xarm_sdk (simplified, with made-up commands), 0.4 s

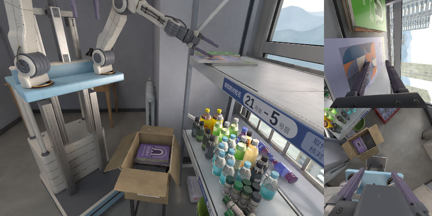R 526 -12 1509, 0 0 -100, 0 -100 0, 80. L 873 468 1372, 66 63 -42, 30 29 91, 44. Camera 1242 -384 1458, -58 69 -43, 76 65 2
right.set_servo_cartesian([526.5, -12.4, 1509.3, 180.0, 0.0, 0.0])
right.set_gripper_position(850)
left.set_servo_cartesian([873.4, 467.9, 1372.1, 114.6, 0.1, 133.5])
left.set_gripper_position(462)

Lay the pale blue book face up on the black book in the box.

right.set_servo_cartesian([526.3, -12.5, 1509.6, 180.0, 0.0, 0.0])
left.set_servo_cartesian([848.0, 442.7, 1394.2, 112.1, -0.3, 133.5])
left.set_gripper_position(467)
